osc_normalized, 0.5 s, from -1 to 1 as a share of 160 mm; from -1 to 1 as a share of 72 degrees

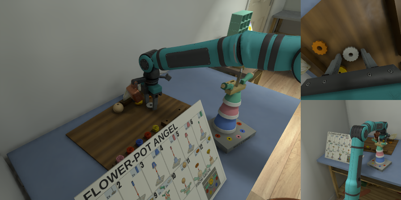R 854 87 24, 0 1 -100, -98 17 0, 58. Base. Camera 309 607 586, 59 -56 -58, -68 -73 1

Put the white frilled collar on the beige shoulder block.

[-0.003, -0.003, 0.003, 0.000, 0.000, 0.000, 0.02, 0.000, 0.000, 0.000]
